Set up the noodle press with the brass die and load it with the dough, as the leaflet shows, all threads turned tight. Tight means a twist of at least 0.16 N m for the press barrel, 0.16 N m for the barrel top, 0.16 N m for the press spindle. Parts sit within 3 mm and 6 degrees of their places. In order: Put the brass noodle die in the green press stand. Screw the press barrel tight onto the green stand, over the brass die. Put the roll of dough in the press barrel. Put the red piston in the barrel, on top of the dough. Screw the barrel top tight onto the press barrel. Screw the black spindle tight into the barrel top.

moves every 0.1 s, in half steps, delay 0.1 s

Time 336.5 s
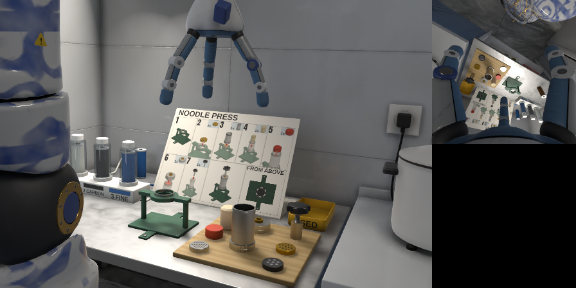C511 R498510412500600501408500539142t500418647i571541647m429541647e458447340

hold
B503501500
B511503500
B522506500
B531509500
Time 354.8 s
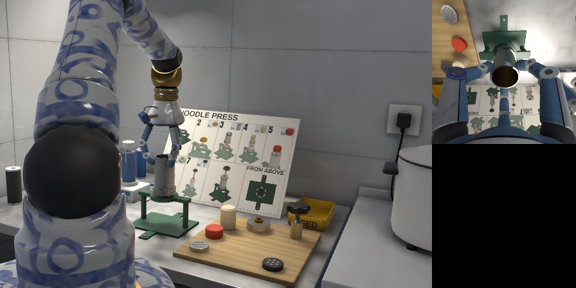C511 R468559503500600500464500593045t500470645i528514646m474515646e450473427

R500500504501618498500
R500500504501618498500e468514507
R501500503501620498500
R501500503501618498500
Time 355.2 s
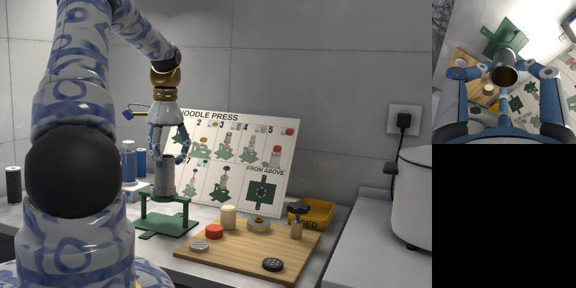C511 R468559503500600500548500588045t500470646i527514646m473514646e444475429

R503500504502620501500
R503500504502618501500e473516508
R503498504501618498500
R503498504501618498500i479495492m520494492
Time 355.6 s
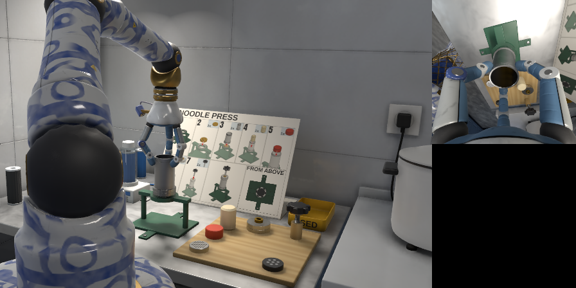C511 R468559503500600499598500519045t500470646i526515646m472514646e438478430

R503498502501620498500
R503498502501618498500
R503498502501618498500e474522506
R502496501501618498500
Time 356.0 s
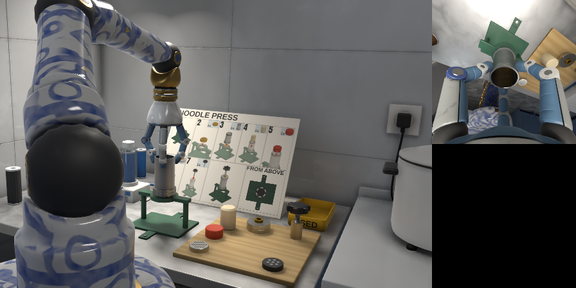C511 R468559503500600499584500445045t500470646i526515646m472515646e435481431

R502492501501616498500m522495492
R503490499501598498500
R503490499501574498500e485514503
R501490498501542498500e490508501
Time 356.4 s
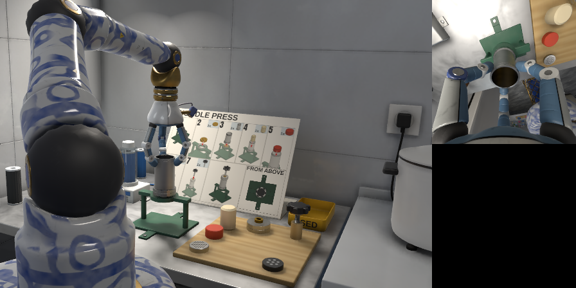C511 R468559503500600500521500402045t500471646i526516646m472516646e431485432

R501490498e496502500
R501490498500502500500t500508497m522492491
Ri479493491
R501492498t500506498i484494494m517494494
R501496498500502500500t500502499i494498498m506498498
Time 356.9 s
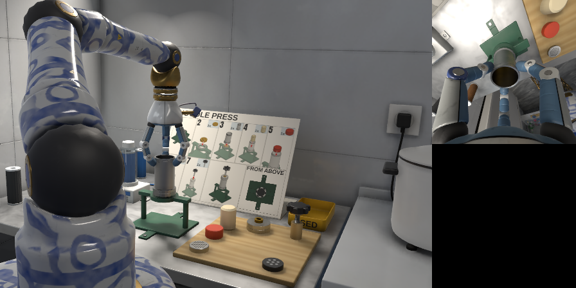C511 R468559503500600500509500400045t500471646i527516646m472517646e429487433

R502498497500500500500t500499500i501500500m499500500
R502498497500472500500t500499500i501501500m499501500
R501500498500438500500t500499500i501501500m499501500
R501502498498408499500t500498500i502502500m499502500
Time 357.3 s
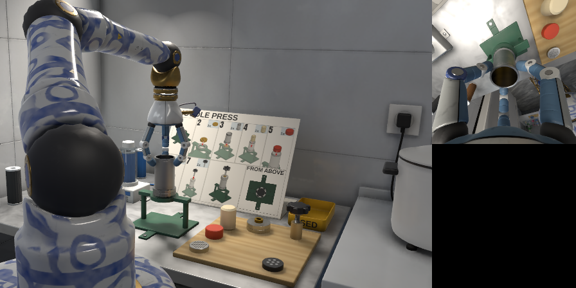C511 R468559503500600500516500401049t500469646i528517646m470517647e429486432

R498500499498390499500t500495500i505503500m496503500e517484494
R498500499499384502500t500493500
R500500500499382502500m498501500
R500500500500382500500i502500500
